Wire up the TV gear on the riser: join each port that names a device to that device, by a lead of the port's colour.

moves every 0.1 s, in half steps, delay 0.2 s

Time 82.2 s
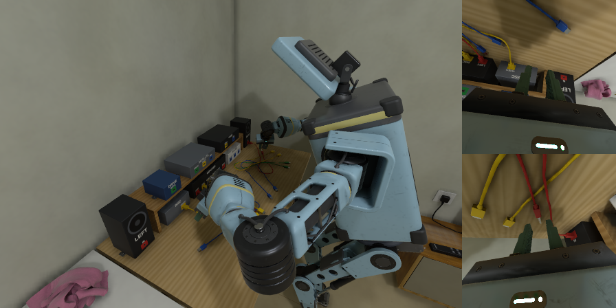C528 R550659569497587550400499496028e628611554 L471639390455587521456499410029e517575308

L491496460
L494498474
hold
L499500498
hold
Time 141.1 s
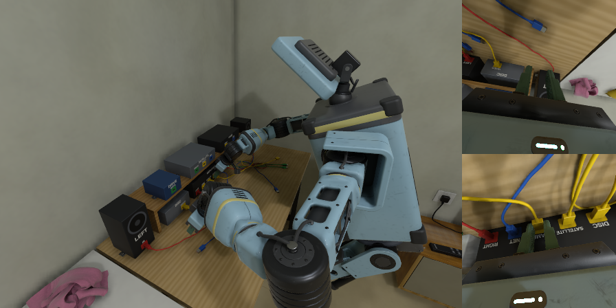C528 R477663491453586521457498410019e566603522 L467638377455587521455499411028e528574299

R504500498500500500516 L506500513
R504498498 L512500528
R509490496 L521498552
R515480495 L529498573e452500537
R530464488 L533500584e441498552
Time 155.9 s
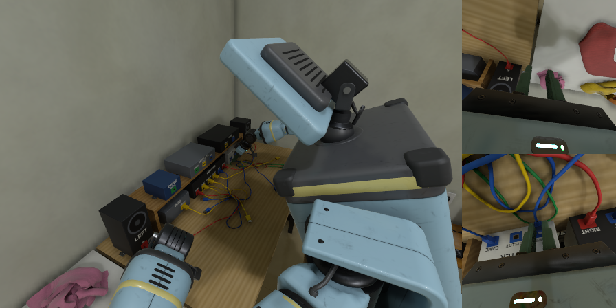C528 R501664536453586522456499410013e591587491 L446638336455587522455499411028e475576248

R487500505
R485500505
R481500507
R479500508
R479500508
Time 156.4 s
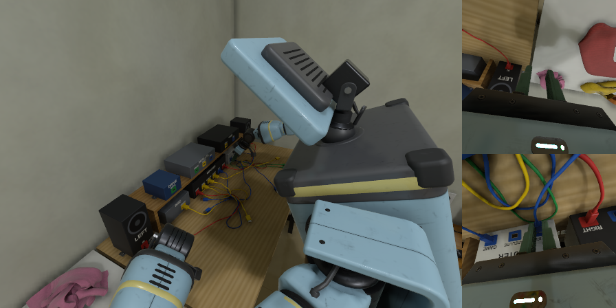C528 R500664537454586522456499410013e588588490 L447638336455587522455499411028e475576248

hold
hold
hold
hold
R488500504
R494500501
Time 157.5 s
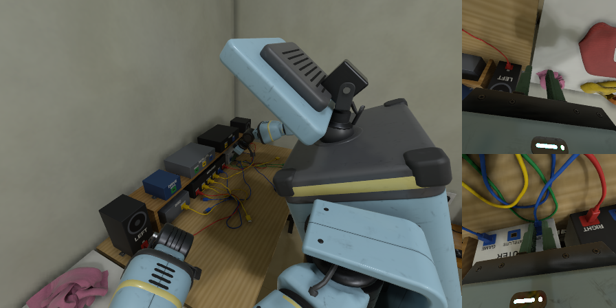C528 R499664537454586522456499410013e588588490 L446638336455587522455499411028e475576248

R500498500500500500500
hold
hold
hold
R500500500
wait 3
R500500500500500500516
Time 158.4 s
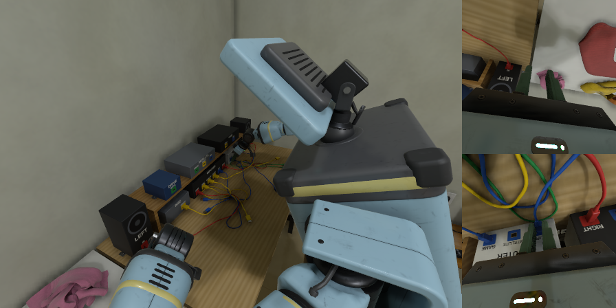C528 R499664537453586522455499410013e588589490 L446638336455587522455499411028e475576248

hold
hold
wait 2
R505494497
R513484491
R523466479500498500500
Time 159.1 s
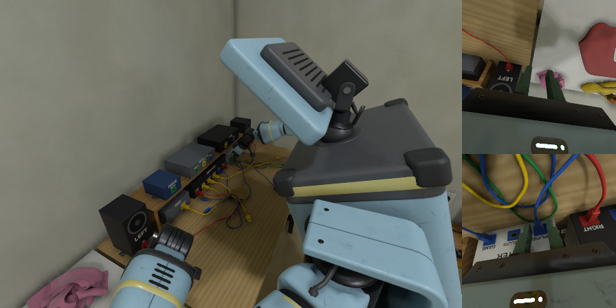C528 R499664537453586522455499410029e588589490 L446638336455587522455499411028e475576248

R528448461500496500500
R518448437500490500500
R499462413500482500500
R481478400500476500500
R471490398500472500500
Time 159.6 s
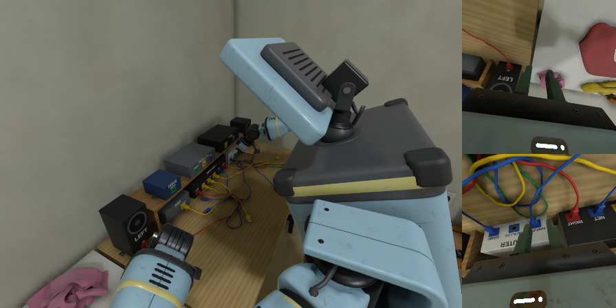C528 R504654529452585521459499409029e599583492 L446638336455587522455499411028e475576248

R465496399499468498500e485496501
R464498397499466498500e476496501
R463498396500464500500e475502499
R464500397498462501500e468504498
R464500397497460499500
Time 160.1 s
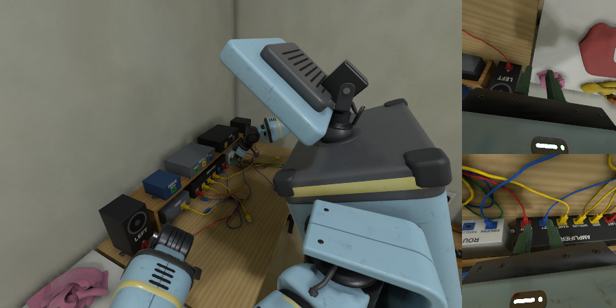C528 R497650501449586508485500401029e599581492 L446638336455587522455499411028e475576248

R464498397499460498500
R464496397500460500500
R466498396500460500500
R466500398500462500500e445508490
R464498397500464500500e439504486
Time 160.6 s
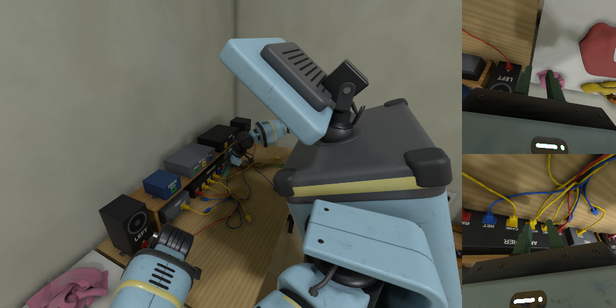C528 R487650472450586488522500402029e589583491 L446638336455587522455499411028e475576248

R465498399500464500500e436504483
R465500399500468500500e433510478
R467506404500472500500e435512474
R468512411500476500500e439512473
R477528429500482500500
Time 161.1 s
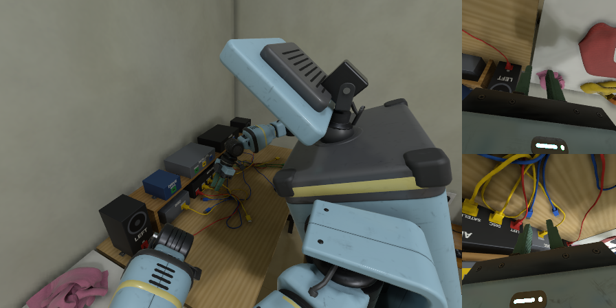C528 R478650444457586473553500415029e572585487 L446638336455587522455499411028e475576248

R485540454500488500500
R494536479500492500500
R499528494
R500516500
hold
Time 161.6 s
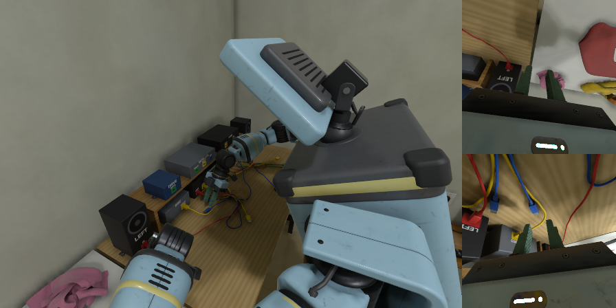C528 R472657428462586466566500425029e560590481 L446638336455587522455499411028e475576248

hold
R501500502500500500471
R501500506500492500500
R502500513499486498500
R501500511
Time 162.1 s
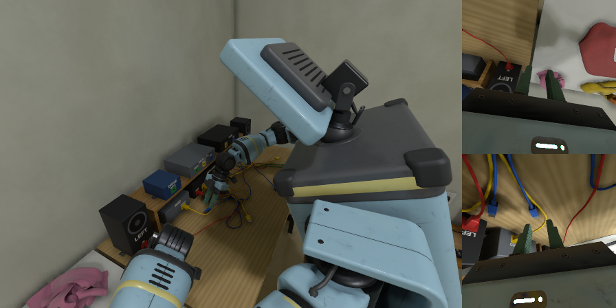C528 R472659428462586466566500425023e560591480 L446638336455587522455499411028e475576248

R499502503498496501500
R500514500
R500526500500500500500
R500526500
R500518500500500500529
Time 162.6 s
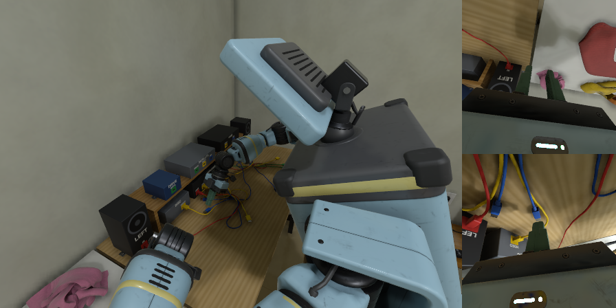C528 R473660430464586463571499430000e561593480 L446638336455587522455499411028e475576248

hold
hold
hold
hold
hold
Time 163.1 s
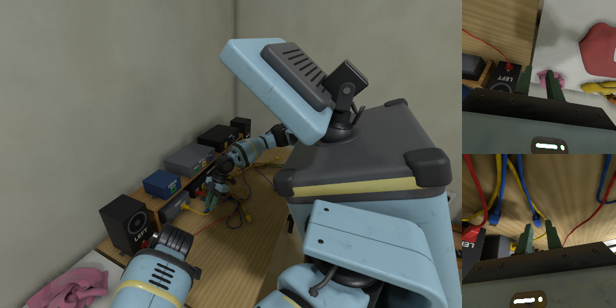C528 R473664430464586463571499430029e560595479 L446638336455587522455499411028e475576248

R500502500
R500508500
R500514500e496500497
R500512500
R500508500
R500506500
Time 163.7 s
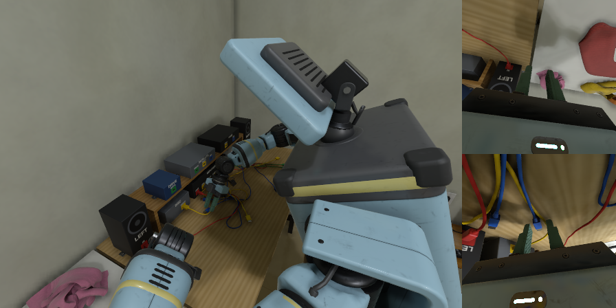C528 R473666430464586463571499430029e560595479 L446638336455587522455499411028e475576248

hold
hold
R500500500500500500471
hold
hold
hold
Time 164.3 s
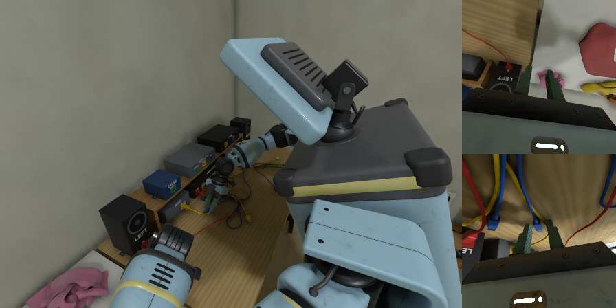C528 R472667429464586463571499430028e560595479 L446638336455587522455499411028e475576248

R499504498500500500503
hold
hold
R499500498
hold
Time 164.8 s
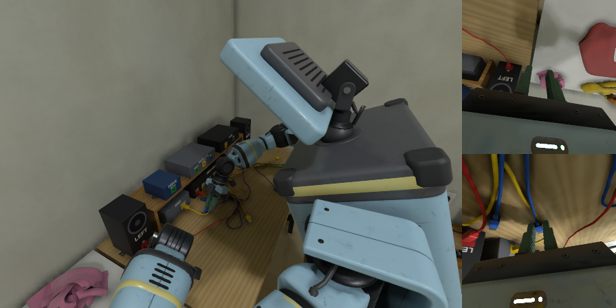C528 R472667430464585463571500430016e560595479 L446638336455587522455499411028e475576248

hold
hold
hold
hold
R500500500500500500485
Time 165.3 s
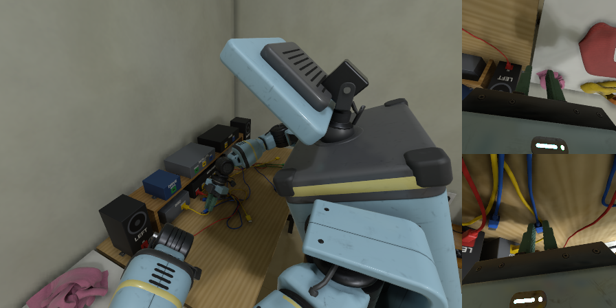C528 R472667429464585463571500430015e560595479 L446638336455587522455499411028e475576248

hold
hold
hold
hold
hold
R500500500500500500510
R500500500500500500509
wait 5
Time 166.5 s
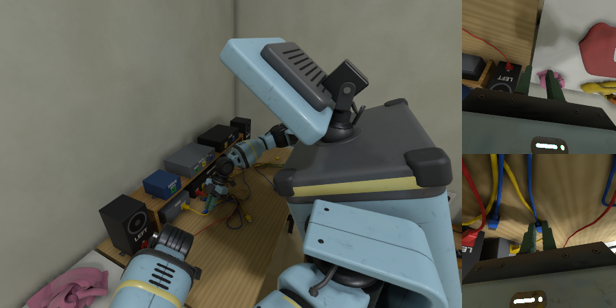C528 R472667429464585463571500430013e560595479 L446638336455587522455499411028e475576248

hold
hold
R496500496
R492500493
R491500491
R494500492
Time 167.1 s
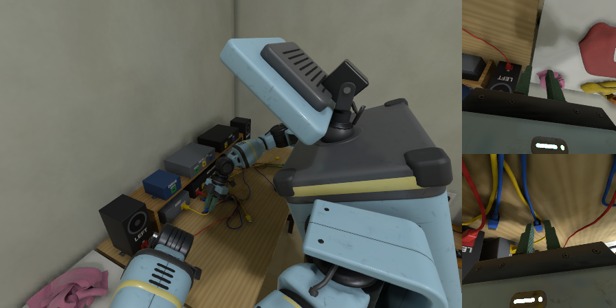C528 R472667429464585463571500430022e559595478 L446638336455587522455499411028e475576248

hold
R499500498
R500500500500500500478
hold
hold
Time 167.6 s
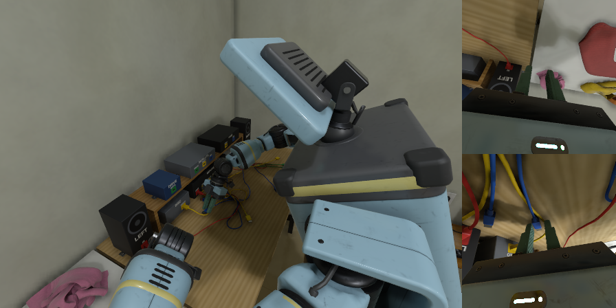C528 R470667428464585463571500430022e558596477 L446638336455587522455499411028e475576248

hold
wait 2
R500500500500500500510
R500500500500500500506
hold
hold
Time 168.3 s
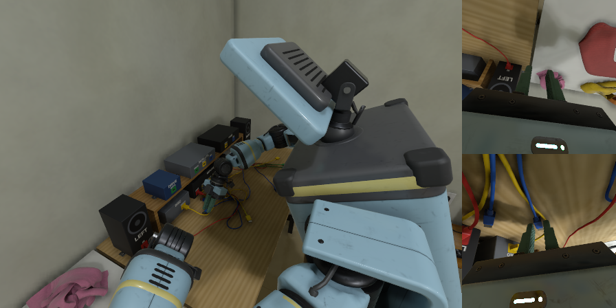C528 R470667428464585463571500430023e558596477 L446638336455587522455499411028e475576248

hold
R502500504
R504500504500500500481
R504500504
hold
hold
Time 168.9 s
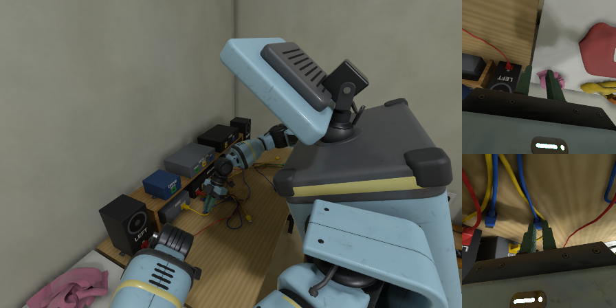C528 R471667428464585463571500430013e558595478 L446638336455587522455499411028e475576248

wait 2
R501486502
R504470507
R514458533500506500500
R529456562500514500500
R539468586500520500500e565472536
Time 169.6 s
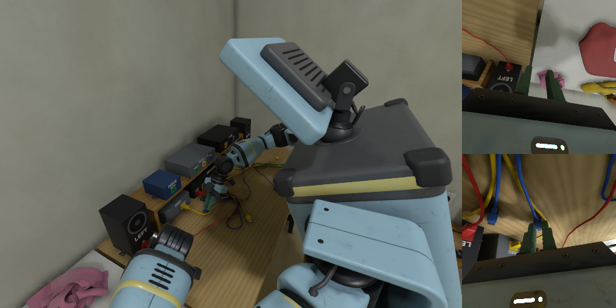C528 R471664429464585463571500430013e559594479 L446638336455587522455499411028e475576248

R545484598500524500500e573476535
R550494603500528500500e578482530
R550498603500532500500e577486524
R548498604500536500500e574486518
R550500603499538498500e570486514
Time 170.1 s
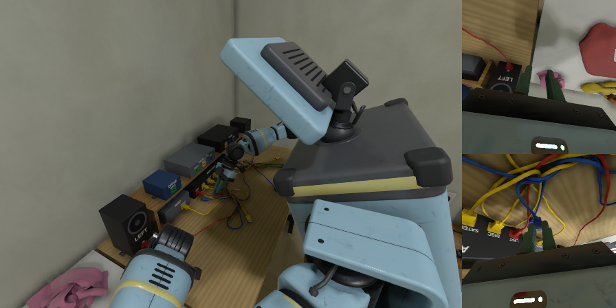C528 R482657452457585471556500417013e577588488 L446638336455587522455499411028e475576248

R551498604500538500500e566484511
R549496605500540500500
R550496607500542500500
R550496607501542502500
R549498605501540502500
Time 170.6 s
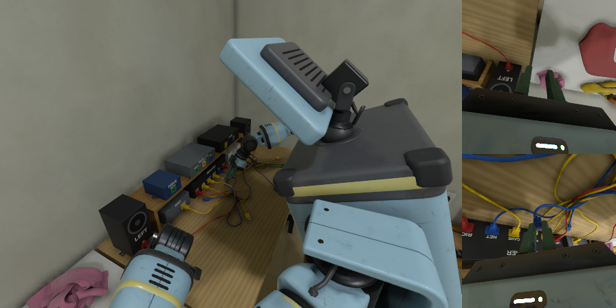C528 R495656480450585487523499403013e596584492 L446638336455587522455499411028e475576248

R549498605500538500500
R549498605502538499500
R551498606502536499500
R551500606500534500500e520490499
R548504604500532500500e509492500
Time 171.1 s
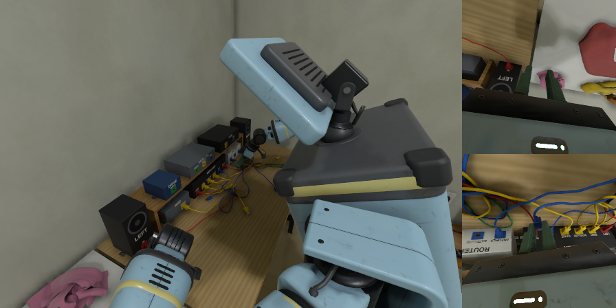C528 R508655509448585507485499401013e608582491 L446638336455587522455499411028e475576248

R537514600500526500500
R523522594500522500500
R497528573502514499500
R473528549503508501500
R469522527
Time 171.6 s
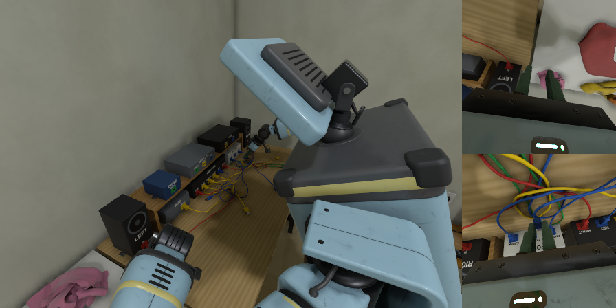C528 R519658537452585520459498409013e609582491 L446638336455587522455499411028e475576248

R478512514
R489504505
hold
hold
R494500505
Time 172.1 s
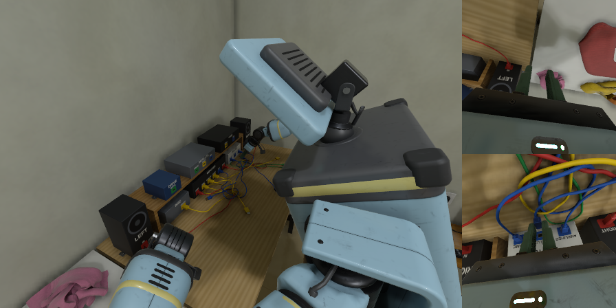C528 R514663545452585523456499410013e599587491 L446638336455587522455499411028e475576248

R488498511
R483498511
R486498512
R488500511503500501500
R489500510
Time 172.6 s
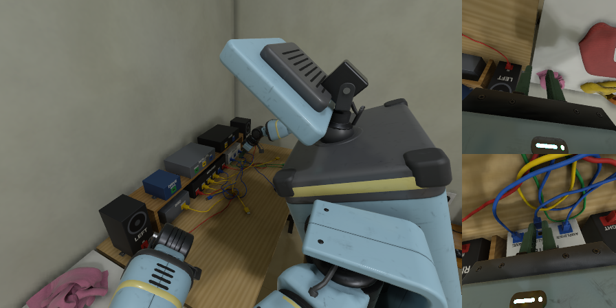C528 R511662546452585523456499410013e596588491 L446638336455587522455499411028e475576248

R489500505
R492500506
R489500505
R489500505
R491500505
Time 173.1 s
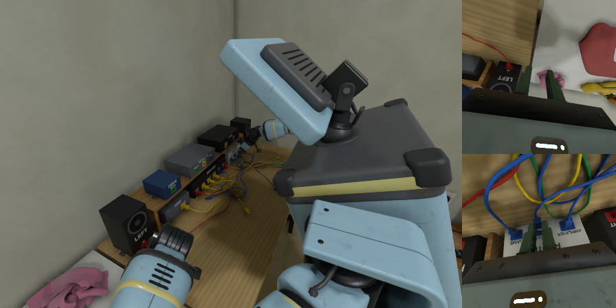C528 R508662549452584524456500410013e592589490 L446638336455587522455499411028e475576248

R491500505
R488498504
R487498505
R485500505
R485500505
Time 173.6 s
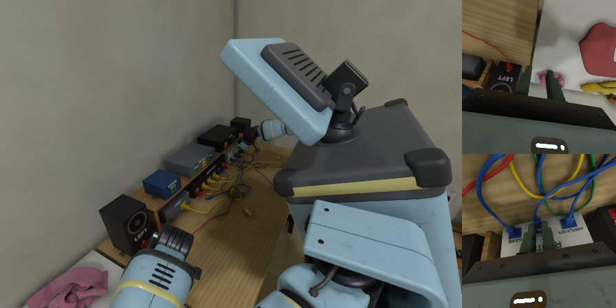C528 R506662550452585524456500410013e588590490 L446638336455587522455499411028e475576248

R483500506
R481500507
R479500508
R478500509
hold
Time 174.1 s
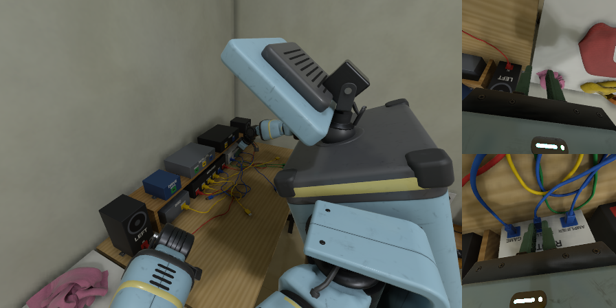C528 R505662551453585523456500410013e584591489 L447638336455587522455499411028e475576248

hold
hold
R487500505
R492500502
R497500499
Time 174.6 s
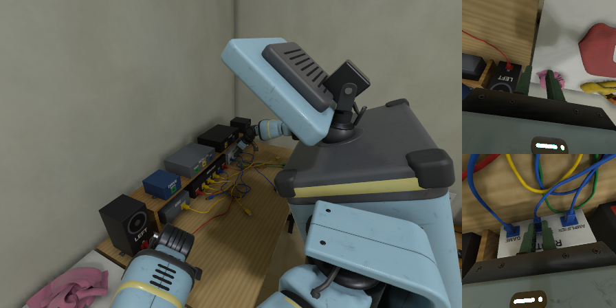C528 R504662551454586522456500410013e583591489 L447638335455587522455499411028e475576248

R501500497
hold
hold
R500500496498498501516
hold
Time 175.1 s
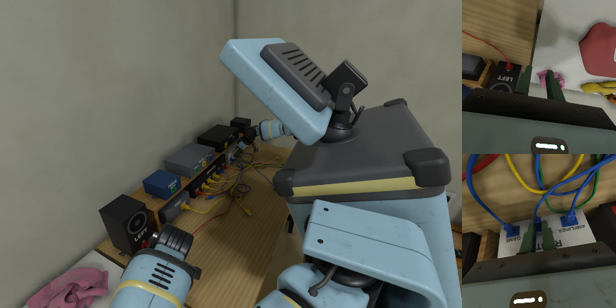C528 R504663551452584524456500410013e586591489 L446638336455587522455499411028e475576248

hold
hold
R501498502e500492500
R508488498
R518476491
